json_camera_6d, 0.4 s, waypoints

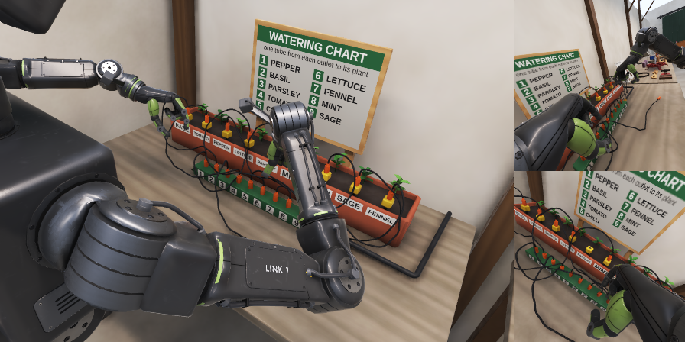R 38 -3 856, -30 75 59, 45 -44 78, 29, tips 16 17 108, 16 77 109, 6 43 74, -10 40 66, -21 39 60. L -218 -115 937, 38 91 17, -93 38 1, 25, tips 15 -19 124, 15 -74 125, 6 -44 74, -10 -40 66, -21 -39 60. Base. Camera 664, 8 -83 -56
{"right": {"position": [0.038, -0.003, 0.856], "rotation": [-0.838, -0.504, 0.208, 0.454, -0.435, 0.777], "gripper": 0.029, "thumb": [0.016, 0.017, 0.108], "index": [0.016, 0.077, 0.109], "middle": [0.006, 0.043, 0.074], "ring": [-0.010, 0.040, 0.066], "little": [-0.021, 0.039, 0.060]}, "left": {"position": [-0.218, -0.115, 0.937], "rotation": [0.051, 0.163, -0.985, -0.926, 0.378, 0.015], "gripper": 0.025, "thumb": [0.015, -0.019, 0.124], "index": [0.015, -0.074, 0.125], "middle": [0.006, -0.044, 0.074], "ring": [-0.010, -0.040, 0.066], "little": [-0.021, -0.039, 0.060]}, "base": [0.000, 0.000, 0.000]}

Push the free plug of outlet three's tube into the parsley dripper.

{"right": {"position": [0.072, 0.073, 0.797], "rotation": [-0.775, -0.500, 0.386, 0.596, -0.375, 0.710], "gripper": 0.026, "thumb": [0.016, 0.019, 0.106], "index": [0.016, 0.075, 0.108], "middle": [0.006, 0.043, 0.073], "ring": [-0.010, 0.040, 0.066], "little": [-0.021, 0.039, 0.060]}, "left": {"position": [-0.156, -0.109, 0.900], "rotation": [-0.119, 0.282, -0.952, -0.812, 0.523, 0.257], "gripper": 0.016, "thumb": [0.016, -0.027, 0.123], "index": [0.016, -0.064, 0.124], "middle": [0.007, -0.044, 0.072], "ring": [-0.010, -0.040, 0.064], "little": [-0.021, -0.040, 0.057]}, "base": [0.000, 0.000, 0.000]}
